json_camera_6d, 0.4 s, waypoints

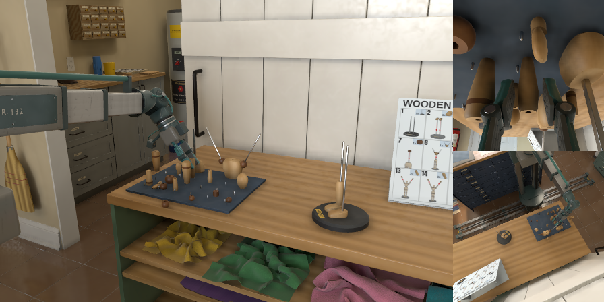R -112 39 1274, 52 85 9, 30 -29 91, 31. Base. Camera 474, -2 -95 -30
{"arm": {"position": [-0.112, 0.039, 1.274], "rotation": [-0.801, 0.440, 0.407, 0.305, -0.285, 0.909], "gripper": 0.031}, "base": [0.000, 0.000, 0.000]}

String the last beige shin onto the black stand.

{"arm": {"position": [-0.112, 0.039, 1.274], "rotation": [-0.801, 0.439, 0.407, 0.305, -0.286, 0.909], "gripper": 0.000}, "base": [0.000, 0.000, 0.000]}
